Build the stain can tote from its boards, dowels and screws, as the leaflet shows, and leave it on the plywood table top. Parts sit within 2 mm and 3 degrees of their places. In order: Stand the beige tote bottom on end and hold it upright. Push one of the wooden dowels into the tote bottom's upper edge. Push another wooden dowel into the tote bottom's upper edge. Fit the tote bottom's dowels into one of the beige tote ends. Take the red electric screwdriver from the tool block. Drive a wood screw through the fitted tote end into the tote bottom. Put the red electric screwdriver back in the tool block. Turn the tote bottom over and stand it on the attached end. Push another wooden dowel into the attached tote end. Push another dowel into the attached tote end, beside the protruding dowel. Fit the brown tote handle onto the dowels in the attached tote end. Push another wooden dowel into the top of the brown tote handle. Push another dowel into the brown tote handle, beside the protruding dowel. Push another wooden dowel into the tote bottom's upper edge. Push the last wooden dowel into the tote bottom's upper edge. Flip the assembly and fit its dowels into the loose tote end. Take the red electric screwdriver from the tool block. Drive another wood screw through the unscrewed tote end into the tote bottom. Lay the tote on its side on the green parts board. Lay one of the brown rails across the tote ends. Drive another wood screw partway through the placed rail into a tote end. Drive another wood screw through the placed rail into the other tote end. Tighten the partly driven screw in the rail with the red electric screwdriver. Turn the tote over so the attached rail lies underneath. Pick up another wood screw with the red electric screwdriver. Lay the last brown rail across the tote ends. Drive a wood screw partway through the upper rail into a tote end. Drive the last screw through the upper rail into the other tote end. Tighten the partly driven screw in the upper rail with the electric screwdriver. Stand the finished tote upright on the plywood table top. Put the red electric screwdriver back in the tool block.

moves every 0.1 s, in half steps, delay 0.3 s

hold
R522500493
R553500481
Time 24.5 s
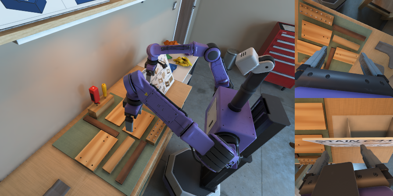C544 R518671464500600500532500595094e601607455 L495645352500600500468500405094e558614303

R582498473
R593498467
R575498473
R544500485
hold
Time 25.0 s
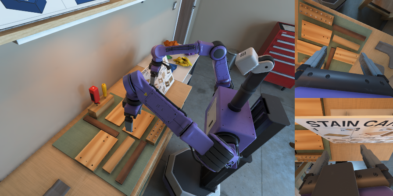C544 R527671461500600500532500595094e608603454 L494646352500600500468500405094e558614303

hold
hold
hold
R502496500 L502496500
R500490500e500490502 L500488500e500490500
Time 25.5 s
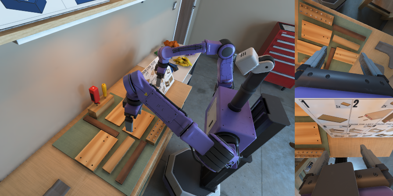C544 R535671458500600500532500595094e617599452 L494646352500600500468500405094e558614303

R500478500e500478502 L500478500e500478500
R500466500e500464500 L500466500e500464498
R502454500e500454500 L502454500e500454500
R500444500e500448500 L502442500e502446502
R500434500e502446500 L500434500e503442507
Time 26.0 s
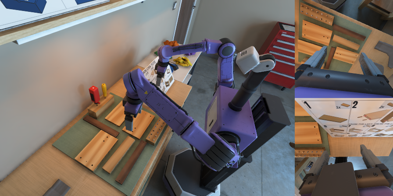C544 R535668458500600500532500595094e617597452 L494643352500600500468500405094e558613303

R500438500e502446500 L500438500e501444504
R500442500e500448498 L500444500e500446502
R500448500e500448500 L500448500e500448500
R500448500e500448500 L500448500e500448500
R500450500e500448500 L500450500e500448500
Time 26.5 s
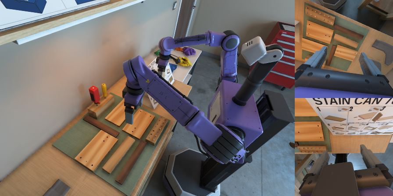C544 R535656458500600500532500595094e617587452 L495630352500600500468500405094e559601304

R500448500e500448500 L502448500e500448500
R500448500e500448500 L500448500e500448500
R500448500e500448500 L500448500e500448500
R500448500e500448500 L500448500e500448500
R500450500e500448500 L500450500e500450498
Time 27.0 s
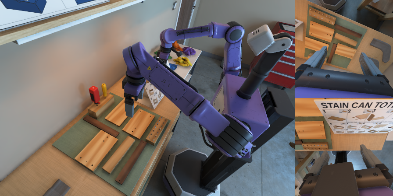C544 R535645458500600500532500595094e617575452 L495619352500600500468500405094e559590304

R500450500e500448500 L500450500e500448498
R502448500e500448500 L500446500e500448500
R502448500e500448500 L500446500e500448500
R500448500e500448500 L502448500e500448500
R500448500e500448500 L502448500e500448500
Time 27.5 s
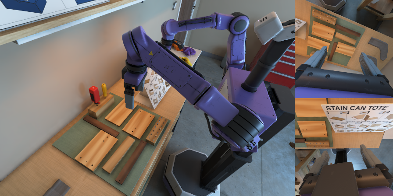C544 R535633458500600500532500595094e617564452 L495608352500600500468500405094e559579304

R500450500e500448500 L500450500e500448498
R500448500e500448500 L500448500e500448500
R500450500e500448500 L500450500e500450500
R500456500e498450500 L500456500e499452496
R500468500e498456500 L500468500e497460493
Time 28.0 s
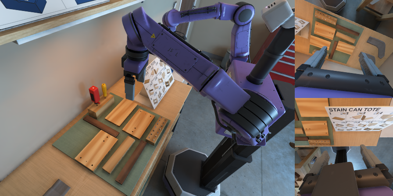C544 R535622458500600500532500595094e617553452 L495597352500600500468500405094e559567304

R500480500e498470500 L500482500e499474494
L500492500
hold
hold
hold
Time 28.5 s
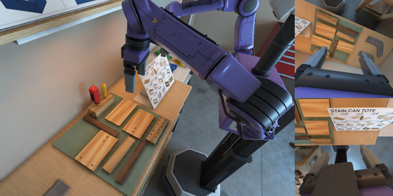C544 R535614458500600500532500595094e617543452 L495589352500600500468500405094e558558303

B500500501
B501500509
B503500523
B505500541
R497500495 L497500493 B507500556
B509501567
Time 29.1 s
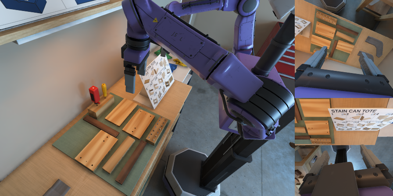C544 R533614457500600500531500595094e616542452 L495589351500600500469500405094e559558302

B510501572
L501500496 B510501572
B509501567
L503498503 B508500559
B506500547
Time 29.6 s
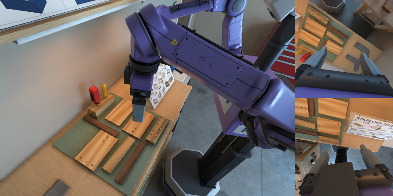C544 R515614433500600500510500600094e599542447 L500589321500600500490500401094e572558289

B504500531
L501498504 B502500514
R501500504 L499498506
R501500506 L498498508
hold
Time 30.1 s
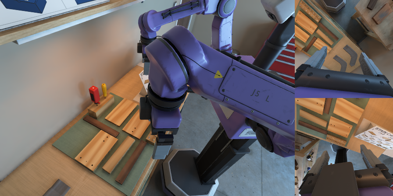C544 R505614412500600500493500600094e583542439 L510589299500600500507500400094e587558279

hold
hold
hold
hold
hold
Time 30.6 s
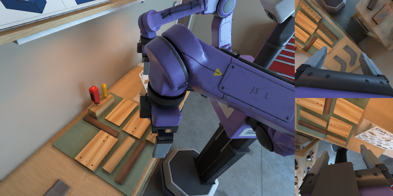C544 R505614413500600500493500600094e583542439 L509589300500600500507500400094e587557279

R492524519504506499460 L497506505510496508460
R484552535511514498460 L492516508521492517460
R475584550515518497460 L487534512530490523460
R472598553515520497460 L482548515535492526460
R472610553513520497460 L480562518537494528460
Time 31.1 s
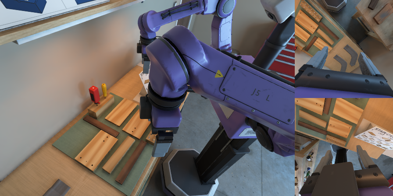C544 R504616414500600501495499600058e583542439 L509589300498600503508503400073e587558278

R474616554513520497482 L478570524539496529481
R479618549513518499500 L480580528539496529500e530584429
R482620545513518499500 L481586529539498527500e529590433
R485620542512518501500 L483594531539498527500e527594440
R486622538512520501500 L483598533539498527500
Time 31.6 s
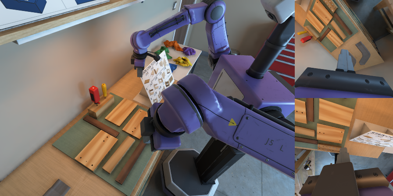C544 R499639425505599511509488599000e572548435 L505601304477593527510530405000e594568264

R490622539512520501500 L483606539542498525500
R493622540510520500500 L484610544542498523500
R497622544510520500500 L487614548542496521500
R498622547508520500500 L489618553543496520500
R499620551508520500500 L490618557541496517500
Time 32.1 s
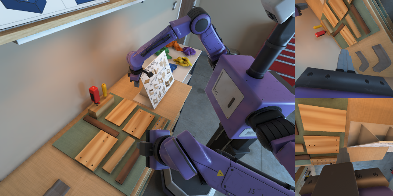C544 R496665434508598519523479595000e559559430 L501622311460575552503558418000e600587252

R500616555508520502500 L489618561540496515500
R502612564508522502500 L488616567536494512500
R504608566508522502500 L487614571535494508500
R503600554506518501500 L485612577532492503500
R501586533504512501500 L484610583531490501500
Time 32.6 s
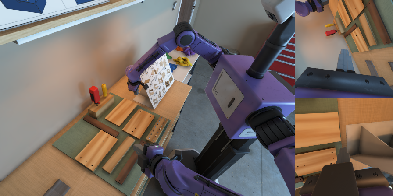C544 R495691445512596524537473589000e547575429 L498647323450550570495580440000e600600249

R499556514 L480602590527488498500
R501528504 L477596595524486493500
L472586600521484488500
L466578607516482485500
L459568614510478482500
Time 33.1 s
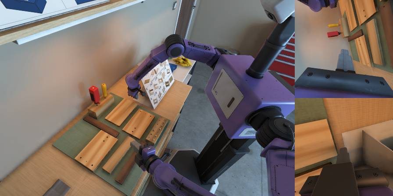C544 R496709454515595526546470583000e540591431 L494670341445533576497591458000e588617252

L450560616505476479500
L444554617500474473500
L438546614496472471500
L433540610490472469500
L432536604486470468500
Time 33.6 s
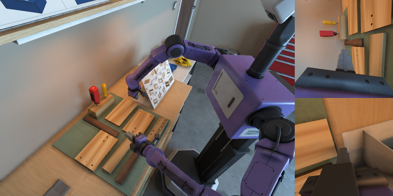C544 R496710454514595526546470583000e540592431 L485686363438534571514594468000e575637266

L433534594481470467500
L437534583479470467500
L442538567476470468500
L450544553478472471500
L466560536482478478500
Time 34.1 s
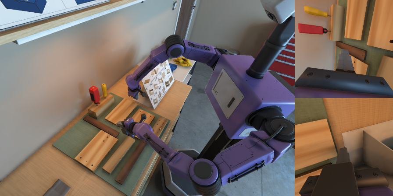C544 R496710454514596526546470583000e540592431 L470695386435554554542584467000e555634291

L481570520491484486500
L496556509
L500530502
L500508500
hold
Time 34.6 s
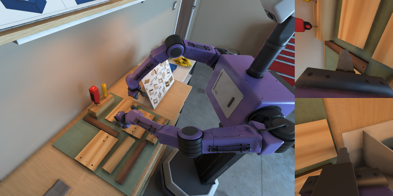C544 R496710454514596526546470583000e540592431 L462707394438571535562571466000e548629320

hold
hold
hold
R500518500 L500518502
R500536502 L500536502
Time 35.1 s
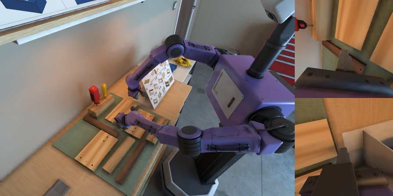C544 R496710454514596526546470583000e540592431 L462709395438571535562571466000e549631323

R500548502 L502550502
R500546502 L500546502
R500530500 L500532500
hold
hold
R502500500
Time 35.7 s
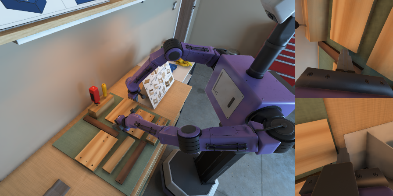C544 R496716454515595526546470583000e538597432 L462716395438571535562571466000e551636327

hold
hold
hold
R496500489
R490498479
